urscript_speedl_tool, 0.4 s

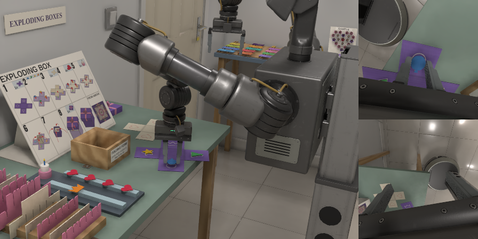R 198 379 1757, 0 100 0, 99 0 -10, 110. L 9 628 1284, 0 100 0, -100 0 1, 29. Base. Camera 653, 2 36 93, 100 -5 0

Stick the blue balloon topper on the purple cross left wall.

speedl(in_tool([0.000, 0.000, 0.000, 0.00, 0.00, 0.00]), a=5) # right
rq_move(0) # right
speedl(in_tool([-0.001, 0.003, 0.029, 0.00, 0.00, 0.02]), a=5) # left
rq_move(197) # left
set_base([0.000, 0.000, 0.000])
